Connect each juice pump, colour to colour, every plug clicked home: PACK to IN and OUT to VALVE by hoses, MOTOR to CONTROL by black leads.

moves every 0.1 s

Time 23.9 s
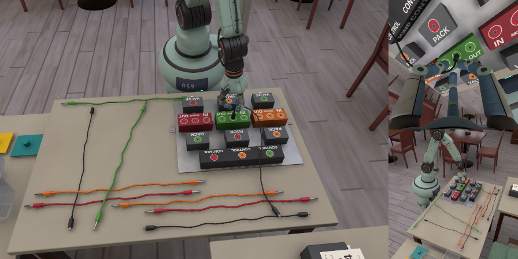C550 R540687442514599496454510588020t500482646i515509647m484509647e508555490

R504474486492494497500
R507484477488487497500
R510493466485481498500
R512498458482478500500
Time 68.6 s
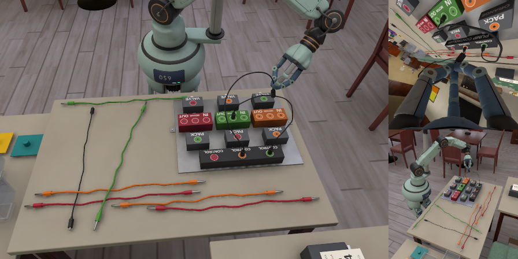C550 R572661442441570459561505421000t500495647i507504646m495506647e536586500

R521539522513483510500
R512547512513483510500
R505546505512485509500
R501539502509488507500
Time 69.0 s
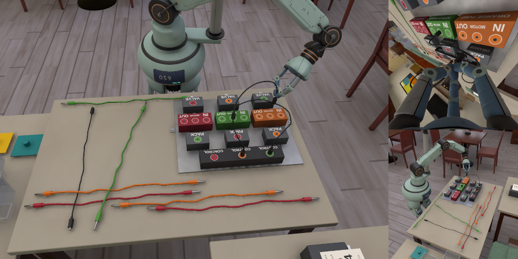C550 R579678448441569458575527439000t500495647i507504645m495506647e544596501

R499529500506493504500t500510494i490494494m512490491
R499521500t500508496i492495496m510492493
R500511500
R500504500
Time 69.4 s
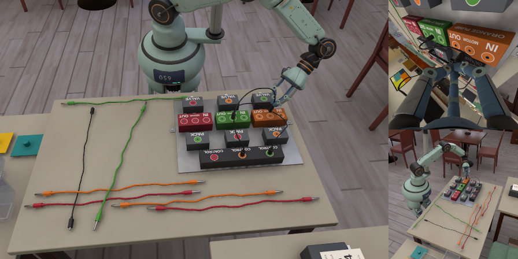C550 R579690448441568458578535448000t500495647i507504646m495506647e547601500

hold
hold
R500500500500499500500
hold
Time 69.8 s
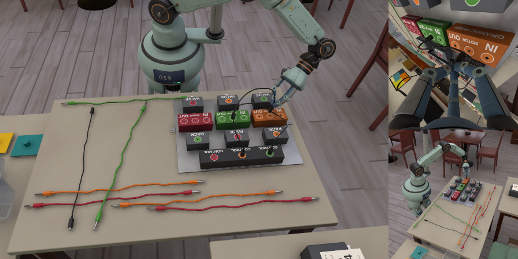C550 R578690448441569457578535449000t500495647i507504646m495506647e547601500

R500500500500500500500
hold
R500500500498500498500
R500501500496500496500
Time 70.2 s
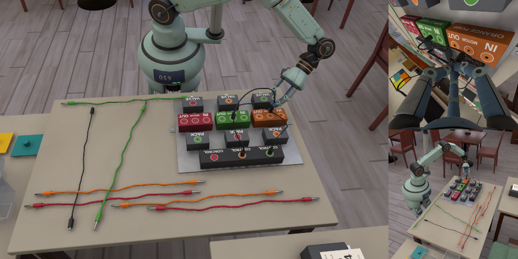C550 R579690448442569456579532448000t500495647i507504646m495506647e546600500

R500502500495500495500
R500503500496500495500
R500504500498500497500
R500505500499500499500
